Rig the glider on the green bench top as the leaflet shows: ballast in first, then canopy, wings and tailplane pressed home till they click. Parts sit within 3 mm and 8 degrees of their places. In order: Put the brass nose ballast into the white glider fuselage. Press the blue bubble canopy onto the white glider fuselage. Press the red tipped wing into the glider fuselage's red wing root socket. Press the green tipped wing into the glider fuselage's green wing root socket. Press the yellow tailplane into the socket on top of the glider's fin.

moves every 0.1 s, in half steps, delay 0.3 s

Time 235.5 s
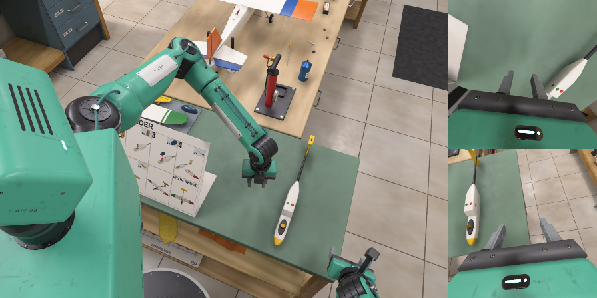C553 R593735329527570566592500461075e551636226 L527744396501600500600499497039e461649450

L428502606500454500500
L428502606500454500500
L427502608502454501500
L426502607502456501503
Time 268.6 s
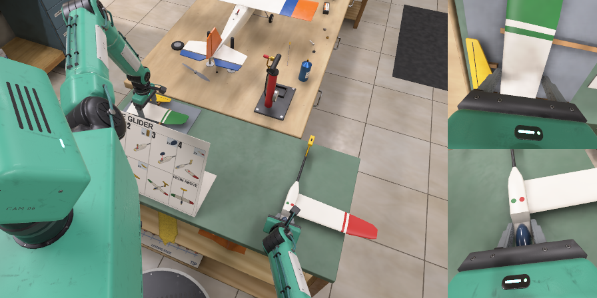C553 R555759370528570566592500461037e537675251 L416760496501600500460500408091e401620455

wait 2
L499478497
L505454496500502500500
L528436487500506500500
L557430475500516500500e482468491
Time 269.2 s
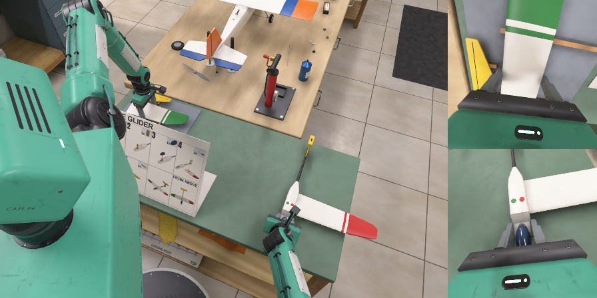C553 R555759370528570566592500461037e537675251 L416760496501600500460500408083e401620455

L587436466500534500500
L608448463500550500500
L618468458499562502500
L622482455500570500500
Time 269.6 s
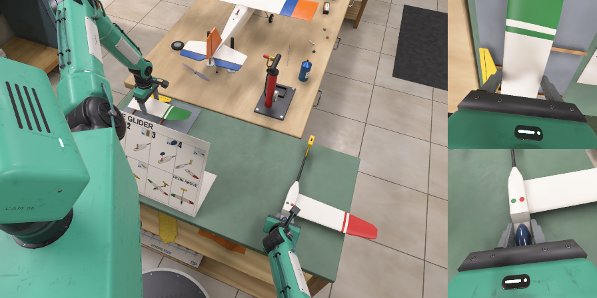C553 R555759370528570566592500461037e537675251 L422749494500600500455500411083e396611453

L622494453500576500500
L623502451500582500500
L619506453500584500500
L615510456498582499500
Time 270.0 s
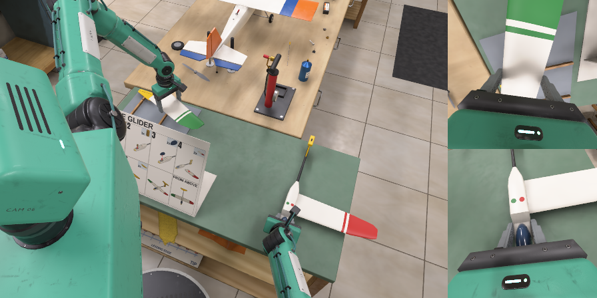C553 R556759370528570566592500461037e537675251 L447741486500600500422500438083e397610453

L612512456498582499500
L609514454500584500500
L608514451500584500500
L603514448500584500500
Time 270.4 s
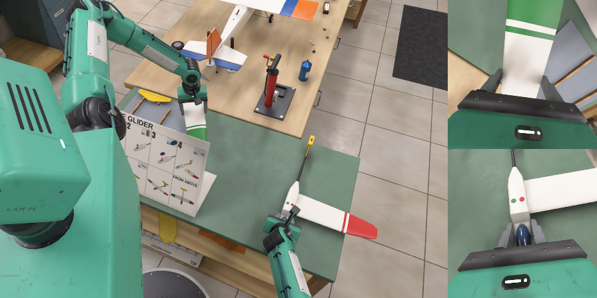C553 R555759370528570566592500461037e537675251 L472741477500600500400500494083e405621456

L599516440501584498500
L597518432501584498500e584566495
L591520419500584500500
L584520407500584500500
